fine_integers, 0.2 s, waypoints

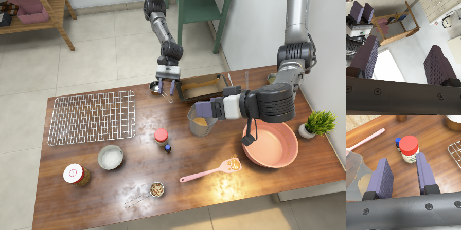R 517 -4 195, 88 29 -37, 30 -95 -3, 36. L 623 193 398, 10 -80 -59, 76 -33 57, 70. Base. Camera 915 233 896, -40 -21 -89, -45 89 -1
51671,-382,19504,-24229,-3471,-16366,3574,62337,19319,39778,20031,9815,-3717,7000,0,0,0

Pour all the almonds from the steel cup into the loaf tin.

51681,-340,19522,-24266,-3407,-16255,3574,62309,19314,39776,20024,9823,-3706,7000,5600,4151,-2370
